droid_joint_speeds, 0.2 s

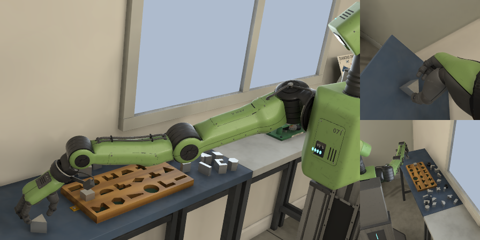R joints 62 21 30 -57 -15, 718 -441 52, -10 -30 -95, 99 -13 -6, 42, tips 15 19 124, 24 75 125, 6 75 125, -10 40 66. Torso joints 694. Camera 1143 562 786, -62 -70 -37, -77 62 12

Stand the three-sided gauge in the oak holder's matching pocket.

[0.04, -0.01, -0.28, 0.25, 0.01, 0.56, 0.000, 0.000, 0.000, 0.000, 0.000, 0.000, 0.000, 0.000, 0.000, 0.000, 0.000, 0.000, 0.000]
